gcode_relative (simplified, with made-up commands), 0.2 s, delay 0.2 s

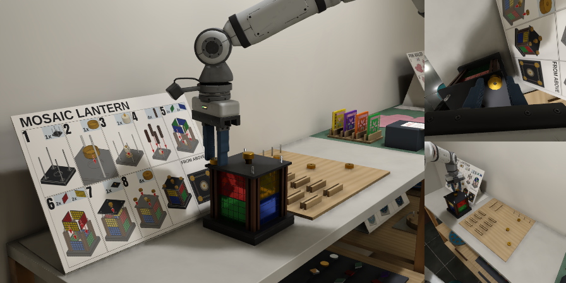R 639 332 155, 0 0 -100, 91 -40 0, 38. Camera 119 1107 423, 55 -80 -24, -83 -56 -2

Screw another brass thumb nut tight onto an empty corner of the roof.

G91 G1 X0.1 Y-2.6 Z15.0 A0.2 B-0.1 C0.5 S38.3
